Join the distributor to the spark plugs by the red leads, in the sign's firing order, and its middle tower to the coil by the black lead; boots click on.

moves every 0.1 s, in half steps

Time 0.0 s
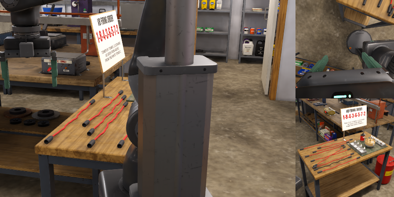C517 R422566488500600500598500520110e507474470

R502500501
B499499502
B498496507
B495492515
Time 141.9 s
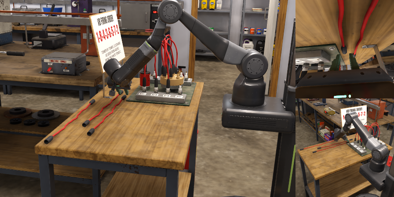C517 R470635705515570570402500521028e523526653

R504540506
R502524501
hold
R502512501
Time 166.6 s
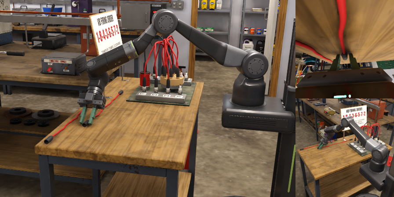C517 R436640609483570430597500477029e518537646

R502498501
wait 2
R503498503
R502498505
hold
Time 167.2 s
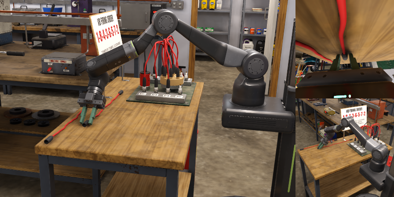C517 R436640610483570430597500477029e518537646

R502498501
hold
R502498501500500500472
hold
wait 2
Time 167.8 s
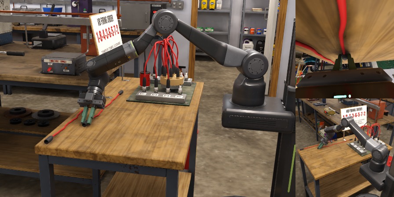C517 R436640610483570430597500477017e518537646

hold
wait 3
R505474498502498501500
R512446492508494501500
R530430480521484507500
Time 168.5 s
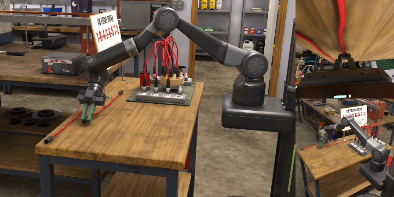C517 R437634609484571432598501479017e520533645

R547428466533472510500
R560428456546460515500
R567428455552452520500
R571426457555448524500
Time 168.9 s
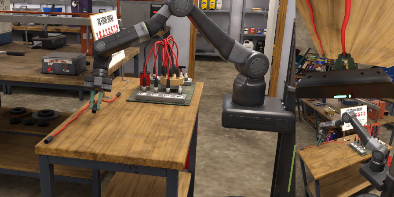C517 R449619601491588453598515509017e533516633

R569428462554448526500
R567428466552446525500
R567430470550444526500
R570432474550444526500
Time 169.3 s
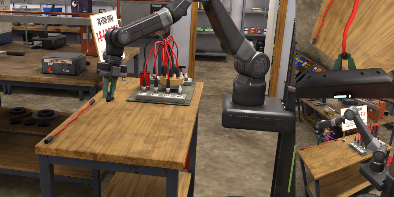C517 R463604593485598485582521554017e551501622

R573436477548442525500
R575440482545438522500
R580444491540438518500
R583452505534444512500
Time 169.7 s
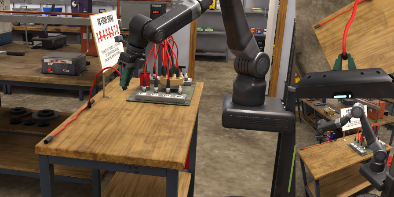C517 R480591589469595507545508589017e570490620

R583462521528450506500
R584476543519460495500
R586486563510470487500
R586496583501478478500
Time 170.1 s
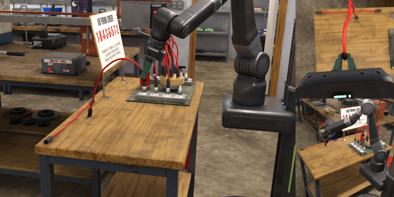C517 R498585597467594511515493599017e586481629

R585504596494486473500
R583510601489490471500
R583512601486492472500
R580510602483490473500
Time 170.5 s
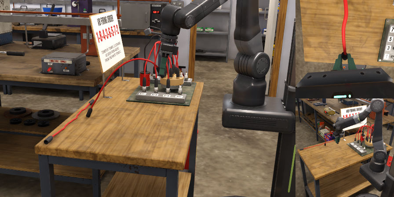C517 R514586616483599503504498600017e597476642

R577510603482488477500
R575510602481488483500
R574508602481486489500
R568504604479484498500
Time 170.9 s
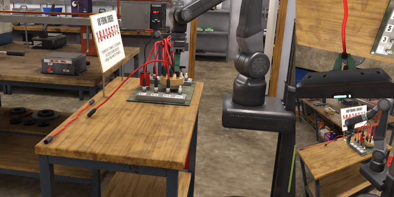C517 R533589641499599486493514599017e607474652

R563504606482484505500
R560504609487486514500
R554502613493488521500
R548502615500490526500
